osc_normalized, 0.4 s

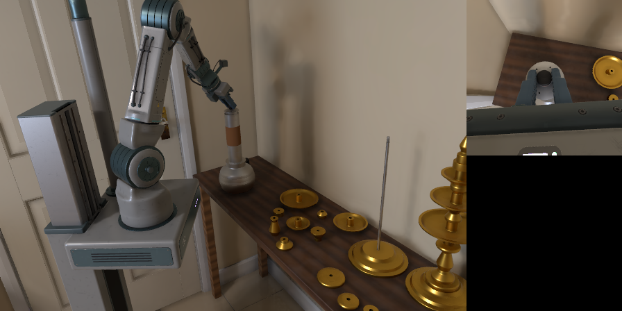R 264 534 370, 42 47 -78, 75 -66 0, 20. Base. Camera 416 -881 776, -10 91 -40, 99 8 -8

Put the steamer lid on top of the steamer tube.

[-0.003, -0.003, -0.054, 0.000, 0.000, 0.000, 0.85, 0.000, 0.000, 0.000]
